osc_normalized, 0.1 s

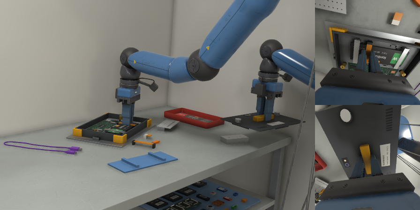R 392 109 956, 0 0 -100, -81 -58 0, 21. L 478 570 897, 0 1 -100, -91 41 0, 13. Base. Camera -1106 594 1317, 97 -8 -22, -7 -100 6

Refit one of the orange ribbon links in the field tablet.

[0.000, 0.000, 0.000, 0.000, 0.000, 0.000, 1.00, -0.001, -0.001, 0.019, 0.000, 0.000, 0.000, 1.00, 0.000, 0.000, 0.000]
